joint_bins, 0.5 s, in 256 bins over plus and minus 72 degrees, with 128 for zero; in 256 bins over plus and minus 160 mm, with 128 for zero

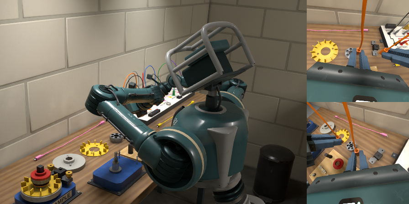R joints 112 86 -104 123 105 -46 -12, 452 -256 952, 54 56 -63, 72 -70 0, 11. L joints 110 -7 -97 97 58 -80 96, 455 -161 955, 74 -20 -64, -26 -96 -1, 11. Torso joints 264. Base. Camera -300 1011 1523, 44 -83 -34, -87 -49 6

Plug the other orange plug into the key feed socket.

128 129 128 128 128 128 128 0 128 127 128 128 128 128 128 0 128 128 128 128
